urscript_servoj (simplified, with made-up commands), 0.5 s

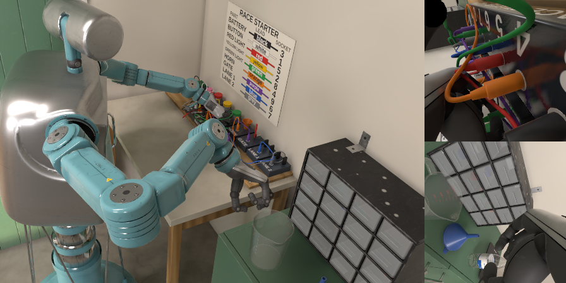R joints 126 68 -111 126 56 -85 43, 476 -371 296, 4 -50 -87, 100 9 0, 12, tips 17 28 107, 17 66 108, 7 43 74. L joints 42 50 -43 61 120 -26 -135, 644 428 55, 79 25 -56, -30 96 0, 0, tips 16 -35 105, 19 -56 108, 6 -45 63. Torso joints 315. Base. Camera 174 -1029 994, 22 79 -58, 98 -20 9
right: servoj([2.1971, 1.1911, -1.9337, 2.2052, 0.9787, -1.4898, 0.7484])
right: rq_move(223)
right: set_thumb([0.017, 0.028, 0.107])
right: set_index([0.017, 0.066, 0.108])
right: set_middle([0.007, 0.043, 0.074])
left: servoj([0.7412, 0.8771, -0.7448, 1.0649, 2.1007, -0.4526, -2.3615])
left: rq_move(255)
left: set_thumb([0.016, -0.035, 0.105])
left: set_index([0.019, -0.056, 0.108])
left: set_middle([0.006, -0.045, 0.063])
set_torso([0.315])
set_base([0.000, 0.000, 0.0000])

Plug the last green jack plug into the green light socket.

right: servoj([2.1979, 1.1901, -1.9330, 2.2039, 0.9799, -1.4902, 0.7477])
right: set_index([0.017, 0.067, 0.108])
left: servoj([0.7470, 0.8859, -0.7567, 1.0776, 2.0832, -0.4515, -2.3356])
left: rq_move(252)
left: set_thumb([0.015, -0.034, 0.106])
set_base([0.000, 0.000, 0.0002])
